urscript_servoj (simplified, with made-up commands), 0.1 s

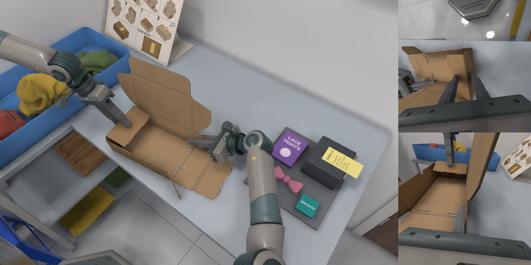R joints 59 37 -58 77 -61 69 -68, 676 -98 19, -6 87 -50, 100 5 -4, 3. L joints 112 43 -119 117 -82 46 -107, 579 122 75, 16 -40 -90, -4 91 -41, 40. Torso joints 567. Base. Camera 230 -439 828, 49 34 -81, 54 -84 -3
right: servoj([1.0338, 0.6440, -1.0173, 1.3418, -1.0678, 1.1998, -1.1886])
right: rq_move(250)
left: servoj([1.9552, 0.7505, -2.0687, 2.0349, -1.4229, 0.8001, -1.8696])
left: rq_move(175)
set_torso([0.567])
set_base([0.000, 0.000, 0.0000])

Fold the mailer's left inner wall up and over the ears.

right: servoj([1.0220, 0.6425, -1.0207, 1.3409, -1.0728, 1.1885, -1.1880])
right: rq_move(255)
left: servoj([1.9978, 0.6910, -2.1105, 2.0850, -1.5687, 0.8316, -1.7019])
left: rq_move(176)
set_torso([0.566])
set_base([0.000, 0.000, 0.0001])
